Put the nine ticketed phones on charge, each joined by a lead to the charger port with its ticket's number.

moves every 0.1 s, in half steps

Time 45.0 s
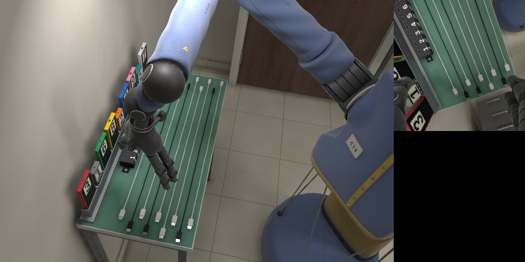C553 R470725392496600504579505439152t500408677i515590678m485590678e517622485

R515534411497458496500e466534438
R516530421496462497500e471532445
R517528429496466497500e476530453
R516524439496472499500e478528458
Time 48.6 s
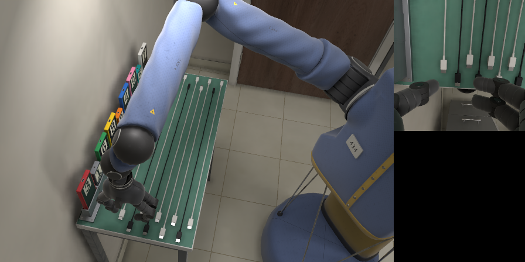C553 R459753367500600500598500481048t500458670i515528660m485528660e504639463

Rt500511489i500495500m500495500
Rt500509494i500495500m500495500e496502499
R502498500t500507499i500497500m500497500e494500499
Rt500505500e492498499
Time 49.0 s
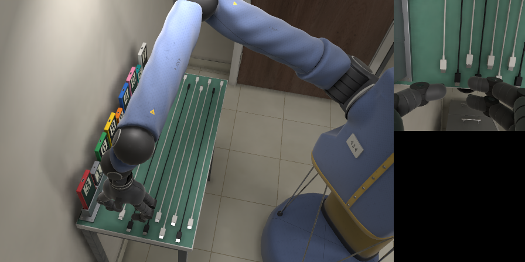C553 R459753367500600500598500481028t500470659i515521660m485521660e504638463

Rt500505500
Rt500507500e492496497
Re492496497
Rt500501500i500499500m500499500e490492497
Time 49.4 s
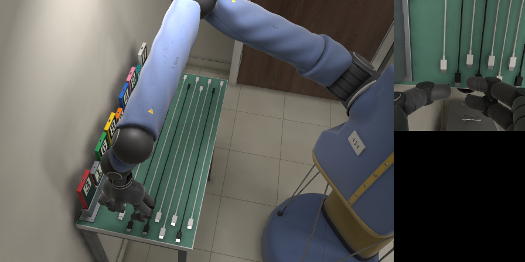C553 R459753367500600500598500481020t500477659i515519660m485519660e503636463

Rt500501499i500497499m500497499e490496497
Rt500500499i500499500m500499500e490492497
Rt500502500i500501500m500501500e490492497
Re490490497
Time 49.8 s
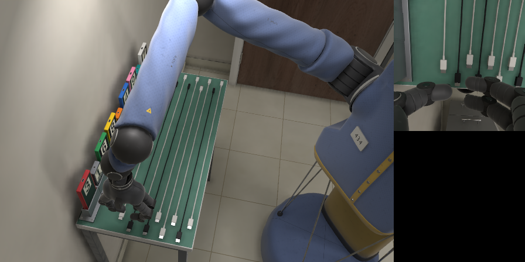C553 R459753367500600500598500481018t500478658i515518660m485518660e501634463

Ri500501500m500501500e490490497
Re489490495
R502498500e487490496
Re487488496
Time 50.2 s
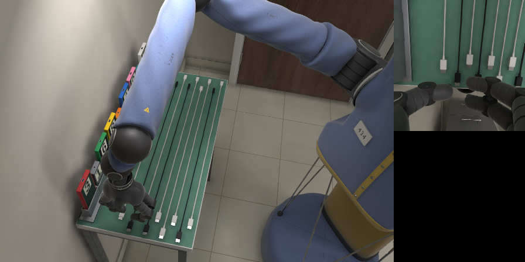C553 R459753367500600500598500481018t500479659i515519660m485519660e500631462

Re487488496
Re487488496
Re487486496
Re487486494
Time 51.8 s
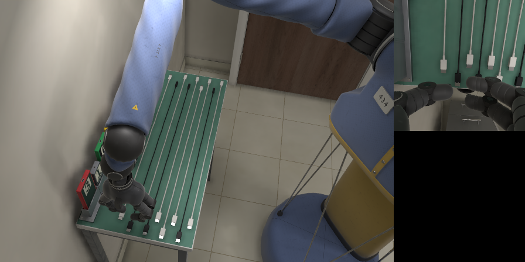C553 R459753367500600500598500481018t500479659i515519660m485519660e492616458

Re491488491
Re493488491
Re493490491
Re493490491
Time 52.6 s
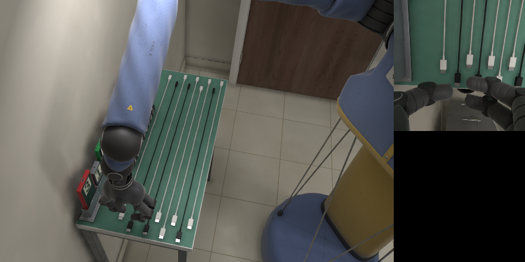C553 R459753367500600500598500481018t500479659i515519660m485519660e490608454

Re495492491
Re495490491
Re494490489
Re496490488
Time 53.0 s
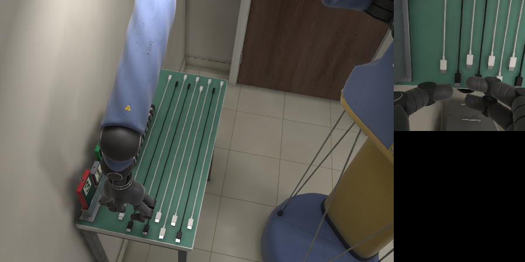C553 R459753367500600500598500481018t500479659i515519660m485519660e489605452

Re497492490
Re497494490
Re497494492
Re499494490
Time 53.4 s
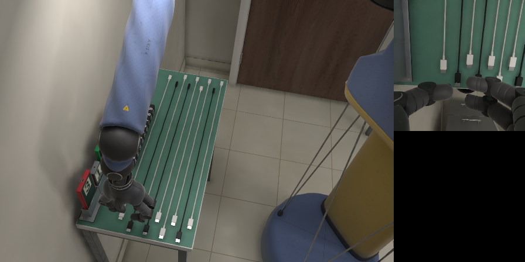C553 R459753367500600500598500481018t500479659i515519660m485519660e488602450

Re499498492
Re499496492
Re499496494
Re497498494
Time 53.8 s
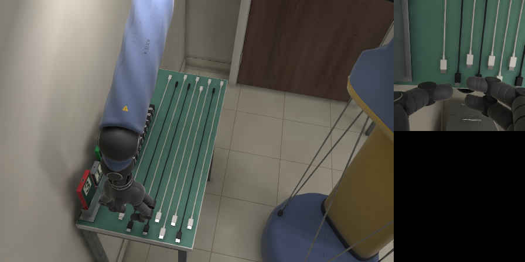C553 R459753367500600500598500481018t500479659i515519660m485519660e488600449

R504496499
Re499500494
hold
Re499500496
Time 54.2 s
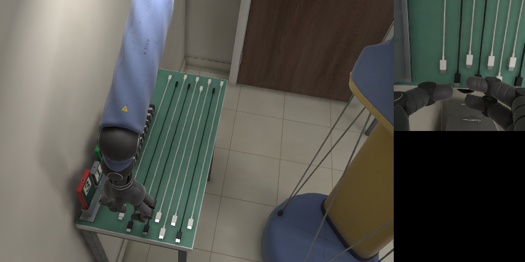C553 R459753367500600500598500481017t500479659i515519660m485519660e488600449

hold
hold
Re499504496
hold
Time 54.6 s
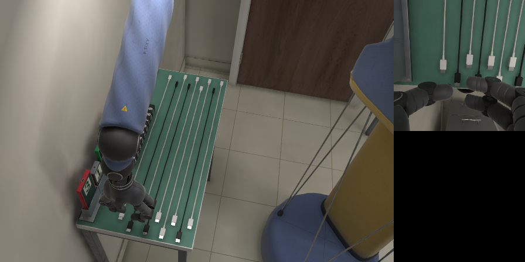C553 R459753367500600500598500481017t500479659i515519660m485519660e488599448

hold
hold
hold
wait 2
R504498499e499506496
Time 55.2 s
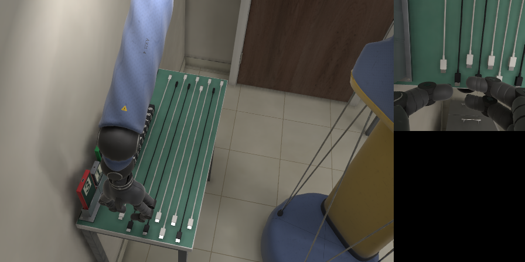C553 R459753367500600500598500481017t500479659i515519660m485519660e488599448

Re501504490
Re498498488
Re500498488
Re500498488
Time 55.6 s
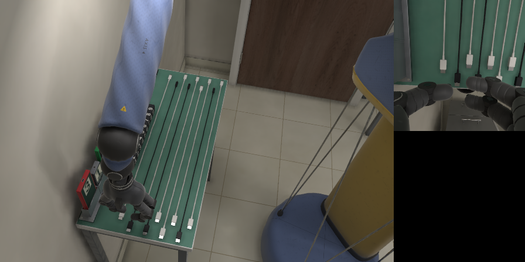C553 R459753367500600500598500481017t500479659i515519660m485519660e488597447

Re500498486
Re502494486
Re502496486
Re503498492
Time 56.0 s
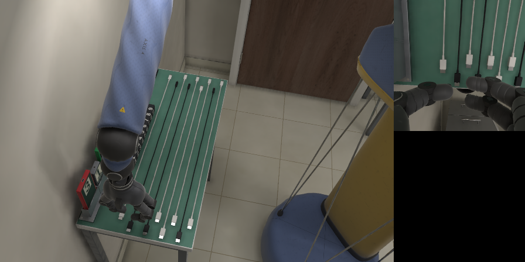C553 R459753367500600500598500481017t500479659i515519660m485519660e488595445

R502496500e503498492
hold
hold
hold
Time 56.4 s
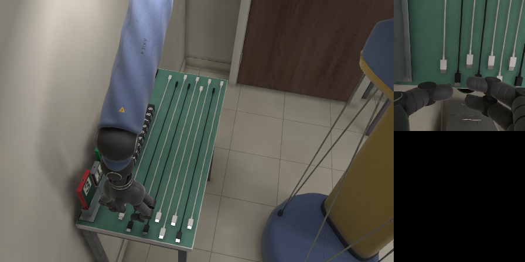C553 R459753367500600500598500481017t500479659i515519660m485519660e488594444

hold
hold
hold
R502508500
R502522500e502540502
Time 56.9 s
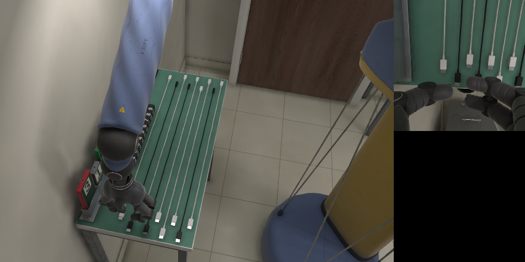C553 R459753367500600500598500481017t500479659i515519660m485519660e488595444

R500540502500498498500e503568508
R499552504502498498500e508586511
R499558506502498498500e510576501
R499556504
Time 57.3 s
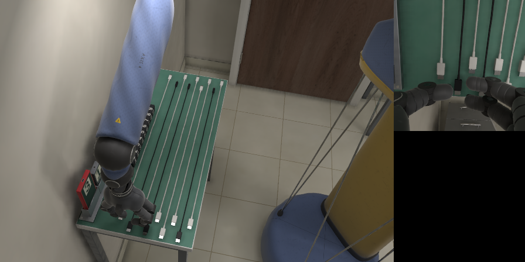C553 R458764368502600501598498483017t500479659i515519660m485519660e489609445

R500542502
R502528500
R504520499
R504516499
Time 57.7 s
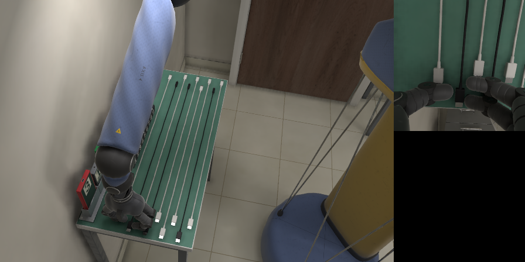C553 R458772368502600501598498483017t500479658i515519660m485519660e490614443

R502510500
hold
hold
Ri500502502
Rt500498502
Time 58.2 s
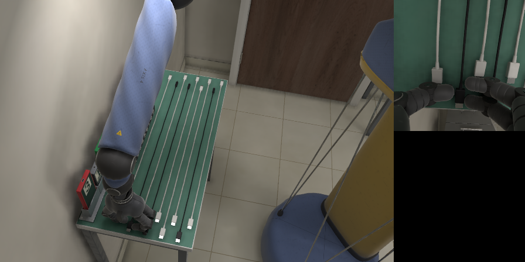C553 R458772368501600501599499483015t500481657i515517659m485519660e491615443

Ri500503503
Rt500498503
R504502501t500497503i500504503
R504496501i500504503
R504494503i500504503
R505496505500502500500
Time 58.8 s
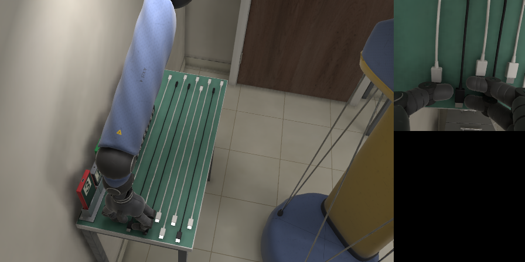C553 R458772368501600501599499483018t500479659i515519661m485519660e490615443

R506498503500504500500
R506502501
R506504501
Rt500499500i500501500
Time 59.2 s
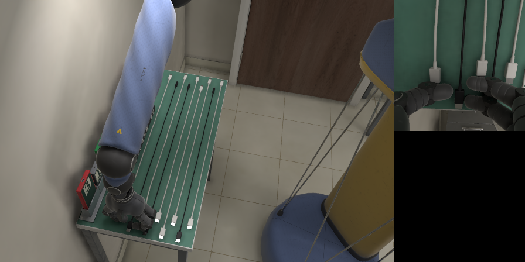C553 R458772368501600501598499481018t500479660i515520661m485519660e490615444

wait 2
Rt500499500
Rt500500501
hold
Rt500502500i500498500m500498500
Rt500505500i500495500m500495500
Ri500495500
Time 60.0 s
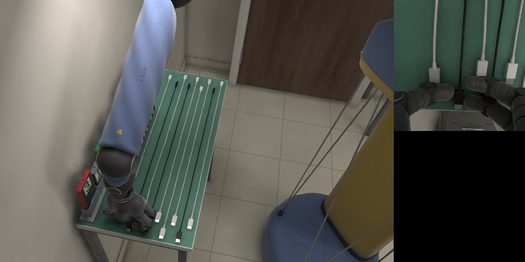C553 R458772369501600501598499481013t500481659i515517660m485517660e490615444

Rt500504500i500495500m500495500
Rt500498500i500495500m500501500
Ri500495500m500501500
Ri500495500
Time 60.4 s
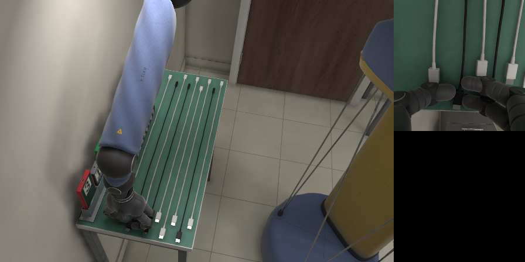C553 R458772369501600501598499481009t500482658i515511660m485516660e490615444

Rt500501500i500500499m500499500
Rt500504499i500499499m500497499
Rt500506498i500498498m500496498
Ri500497498m500496498
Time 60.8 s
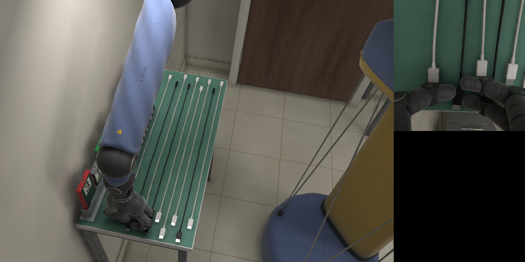C553 R458772369502600501598499481007t500483658i515510660m485515660e490615444

Rt500503499i500498499m500497499
hold
R502492500t500504498i500497499m500496499
R502484500
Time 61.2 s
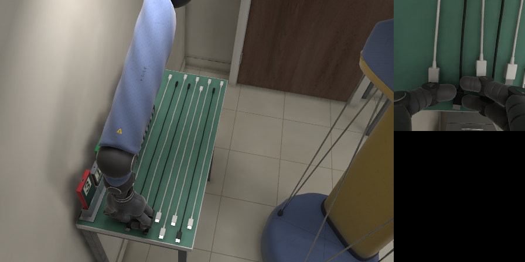C553 R458772369502600501598499481006t500484658i515510660m485515660e490615444

R502476500t500503498
R504472499t500502499i500498499m500497499
R502470500
R502468500
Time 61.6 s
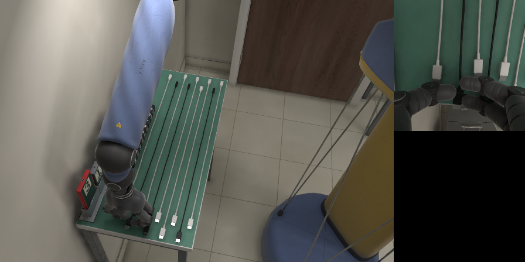C553 R458767369501600501598499481006t500484658i515509660m485515660e490612446

R502474498t500503499
R502482498
R502490498
hold
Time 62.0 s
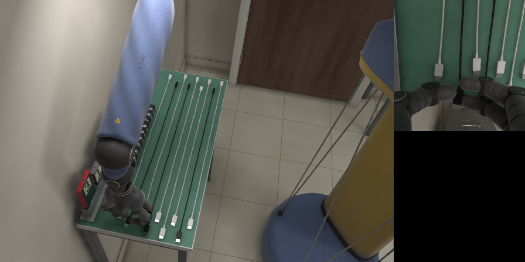C553 R458764369502600501598499481006t500484659i515510660m485515660e489609447

hold
R504478503
R505458509498500502500e494470519
R506442517490500515500
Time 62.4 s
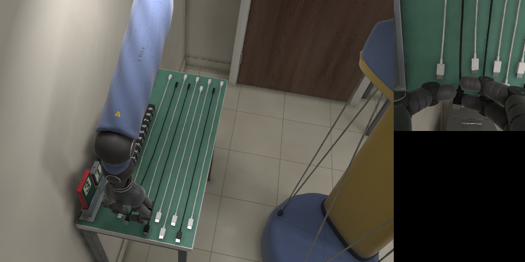C553 R458760369501600500598499481006t500484659i515510660m485515660e488606449

R513438524478500531500
R518436528468500547500
R520440528461500554500
R519446524461498554500e512500640
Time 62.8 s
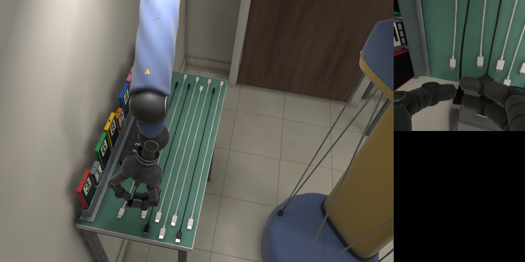C553 R461746375468592478594528478006t500484659i515510660m485515660e488598476

R519452522462500551500e518514621
R517460520463510541500e528550621
R511470519461520525500e539582628
R503480522461532507500t500504498i500498499m500496498e546596623
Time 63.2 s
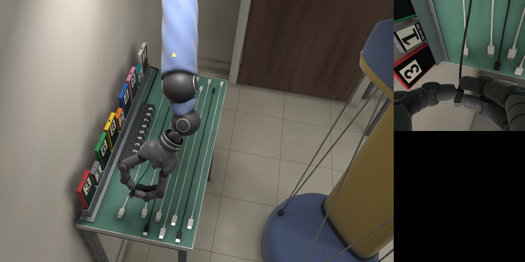C553 R463738378444574462582542460005t500484659i515509660m485515661e493606500

R496488519460540491500i500497499
R496496513461544479500m500495498
R495498507460546475500t500505497i500497498
R495498511460548473500t500506497i500496498m500494497
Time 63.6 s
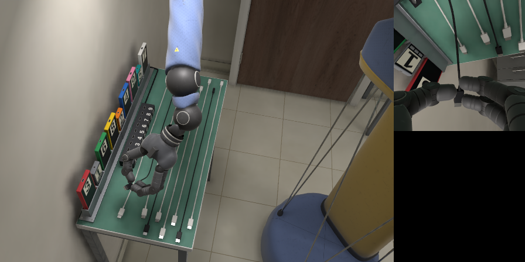C553 R461737381442571461568515428005t500484659i515508659m485515661e499618513

R495496511458550473500e521528536
R496496513458550471500t500507497m500493497
R495496511460550473500t500507496i500495498
R496496513460550473500t500508495i500495497m500492496
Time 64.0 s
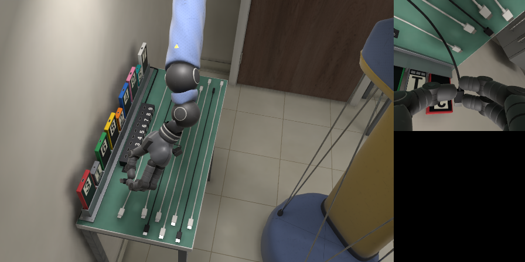C553 R460737384442571461536479409004t500485659i515508660m485515661e504624520

R496496513460548473500i500494497m500491496e522528527
R496496513458548475500e522526529
R496496513455550480500e524528529
R494496517453550482500t500509495
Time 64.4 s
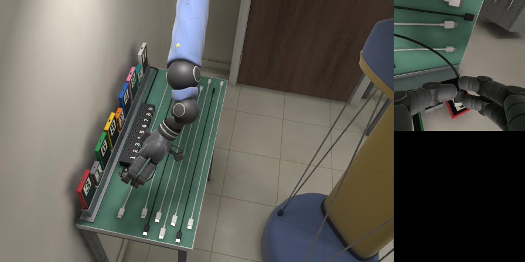C553 R458737387439569460498448415004t500485659i515508660m485515661e508629525

R494494517454550484500
R494494517454550484500
R494496515454550484500e525534519
R496498513462540489500
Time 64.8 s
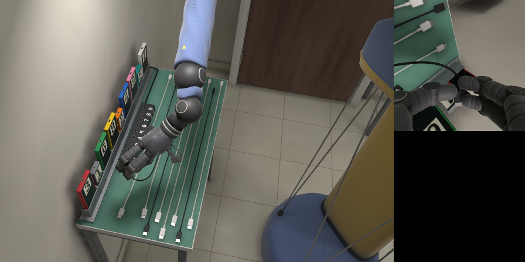C553 R456736390433563461464426443004t500485659i515508660m485515661e514636531

R499496506481522494500
hold
Rt500506496i500496498m500493496
R502498498500500502500t500504498i500498499m500494497
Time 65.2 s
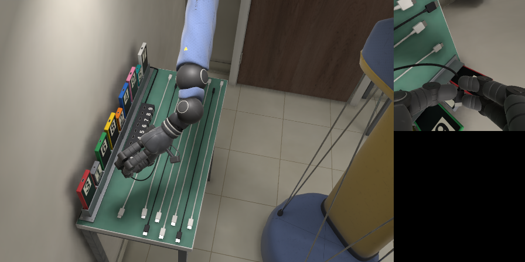C553 R456736391432562462460424449004t500485659i515508660m485515661e515638532

hold
hold
R499496506481520494500
R496496513464540487500
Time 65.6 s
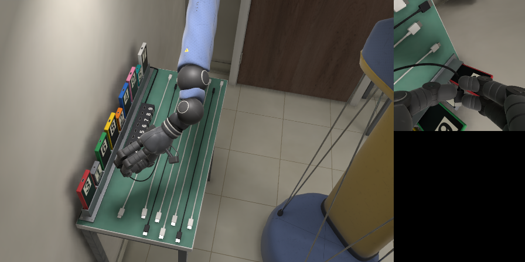C553 R455736392430561463453421460004t500485659i515508660m485515661e516639532

R496496517455550484500t500505497i500497498e519532510
R494494515454550486500t500506497i500496498m500494497e517530504
R494496517452550486500t500507496m500493496
R497500523452548486500i500495497m500492496
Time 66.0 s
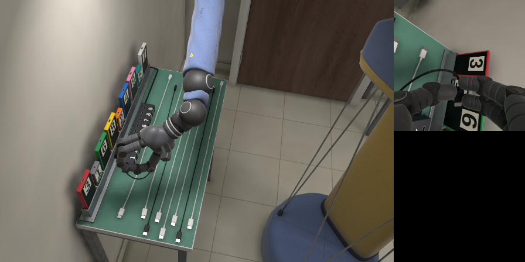C553 R454736396424558469438422507004t500485659i515508660m485515661e520646533

R504504530447544493500t500508495
R509510539443542499500t500509495i500494497m500491496e532538516
R512514547444540501500m500491495
R510514545442540504500
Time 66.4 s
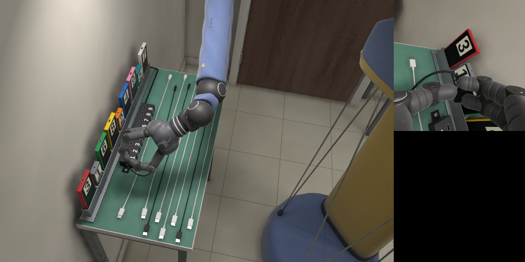C553 R455738403418550471443434548004t500485659i515507660m485515661e526654536

R510514545442540504500
R512514543442540504500e535556491
R512512543442540504500e535556487
R511512541442540504500e536560483
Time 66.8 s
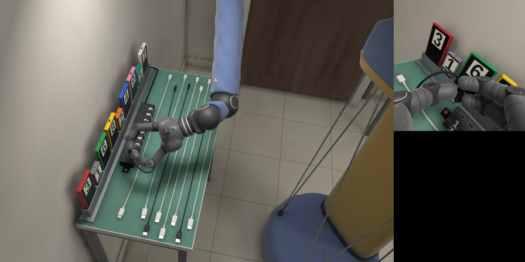C553 R456741414410537478465466588004t500485659i515507660m485515661e534665536

R512514543442542504500e538562481
R509514537446540505500e539566473
R497518527465538513500e552592449
R488522514485538520500e568620418
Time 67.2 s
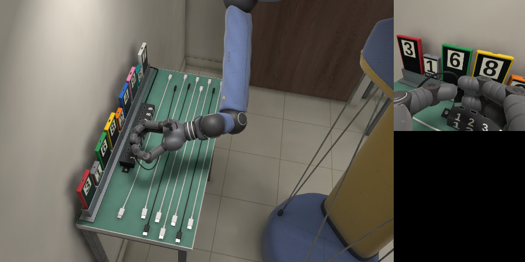C553 R456744421404527492491496600004t500485659i515507660m485515661e543679530

R484524504499534522500e572622402
R484522500507532523500e581618398
R484520500511530523500e595614397
R486520500511528521500e599602396
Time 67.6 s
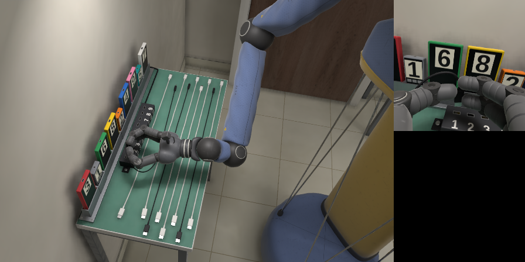C553 R452748422402514511511494599004t500485659i515507660m485515661e559703511

R488518502508522517500e584580404
R492512499508516513500e557552426
R496506499505510509500e532528451
hold
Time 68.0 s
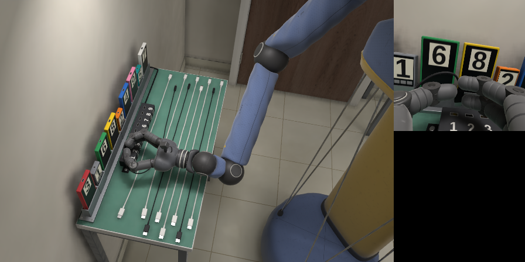C553 R450751423403504524524491597004t500485659i515507660m485515661e572714497

Rt500507496i500496498m500493496
Rt500505497i500498499m500494497
hold
hold
hold
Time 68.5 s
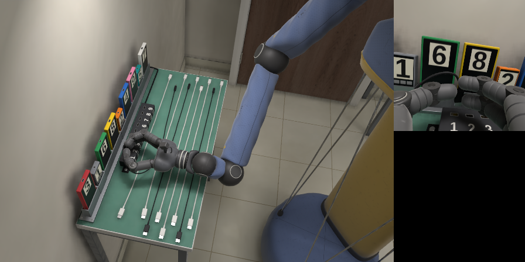C553 R450751423403504524524491597004t500485659i515507660m485515661e572715496

R501496496
hold
hold
hold
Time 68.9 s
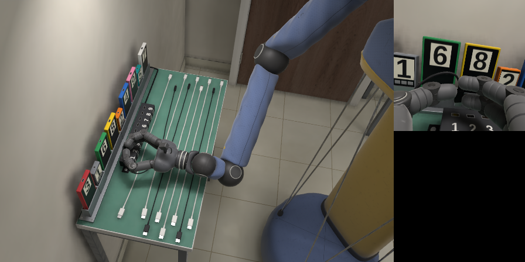C553 R450751422403504524524491597004t500485659i515507660m485515661e572715495

R504504497493506493500e520514483
R504512497488512487500e538526465
R504514497486514488500i500497498e539526461
R502510500489510491500e532518468
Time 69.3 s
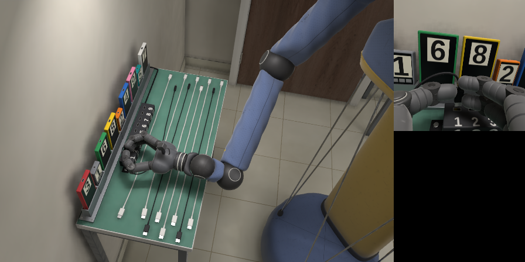C553 R450754422405512530529496595004t500485659i515507660m485515661e578719490

R500504500493506495500e525512477
R502502502496504497500
hold
Re505504495
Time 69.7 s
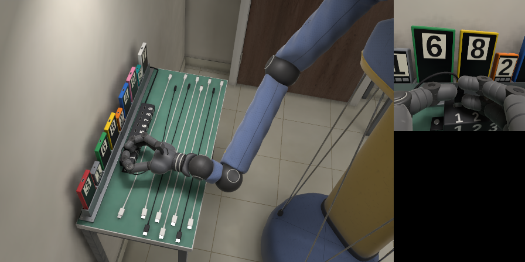C553 R450755423407516532532499595004t500485659i515507660m485515661e581720487

hold
hold
R502496500500500500500
hold
hold
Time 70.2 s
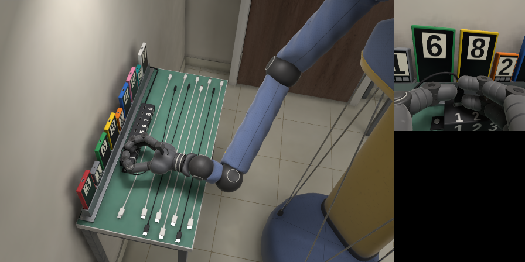C553 R450755423407516532532498595004t500485659i515507660m485515661e582721486

R502498498e509504491
R500498498e517508488
R500500498e521510487
R498500502500500500500e517508490
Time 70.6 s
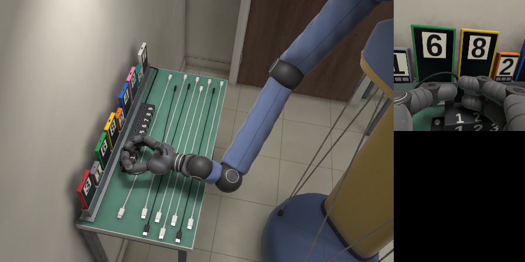C553 R449756422407516532533498595004t500485659i515507660m485515661e585722484

R498504502e517506488
R498504502e517506488
R496504501e517508488
R496504503t500506497m500493497e511506491
